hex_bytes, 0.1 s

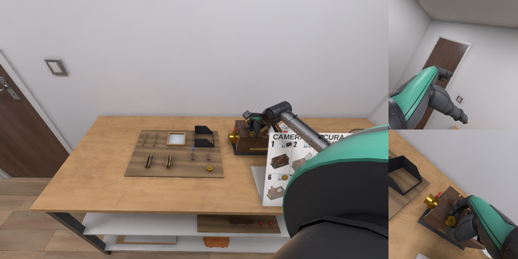R 277 524 568, 2 100 -2, -4 2 100, 30, tips 15 24 125, 24 71 126, 6 69 125, -10 40 64, -21 38 57. L -587 -15 16, 27 15 95, 84 44 -31, 96, tips 15 12 123, 21 -106 124, 4 -106 125, -13 -107 122, -28 -104 102. Base. Head -30 41. Camera 667, 0 66 75, 100 0 0

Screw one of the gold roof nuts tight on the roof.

80780A7FF8098045C0B228008008007FD7F47FE800800800800800800800800800800800800800800800000800800800800800800800800800800800800800800800800800800800800
